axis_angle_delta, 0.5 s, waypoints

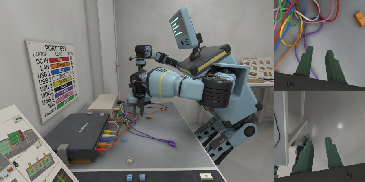R 511 -260 206, 3 2 -100, 35 -94 0, 23. L 528 301 80, 7 -29 -95, -96 -26 1, 25. Base. Camera 513 1049 398, 2 -97 -25, -100 -2 -3

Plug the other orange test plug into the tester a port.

right position: 0.0 0.0 0.1
left position: -6.4 -10.1 0.0; rotation: -0.04 0.01 -1.00 37.6
base: 0.0 0.0 0.0
